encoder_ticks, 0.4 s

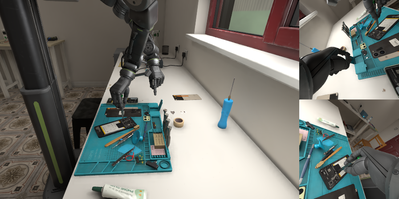R joints 64 33 -134 97 -103 71 37, 248 -259 843, 1 -4 -100, -78 -63 2, 1, tips 11 33 104, 20 47 106, 5 45 105, -8 34 52, -18 34 47. L joints 59 -2 -120 53 113 -18 -44, 421 -119 842, -6 0 -100, -13 99 1, 0, tips 28 -65 79, 24 -89 104, 5 -33 54, -8 -32 49, -18 -31 46. Torso joints 924. Base. Camera 189 -866 1180, 24 86 -45, 96 -26 2
2774,2427,527,3154,876,2853,2474,1,11,33,104,20,47,106,5,45,105,-8,34,52,-18,34,47,2714,2022,680,2653,3339,1841,1543,0,28,-65,79,24,-89,104,5,-33,54,-8,-32,49,-18,-31,46,924,0,0,2048

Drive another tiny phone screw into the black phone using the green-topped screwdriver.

2767,2420,528,3141,876,2850,2471,0,12,36,103,20,44,105,5,44,104,-8,34,52,-18,34,47,2714,2022,680,2653,3339,1841,1542,0,28,-65,79,24,-92,102,5,-33,54,-8,-32,49,-18,-31,46,924,0,0,2048
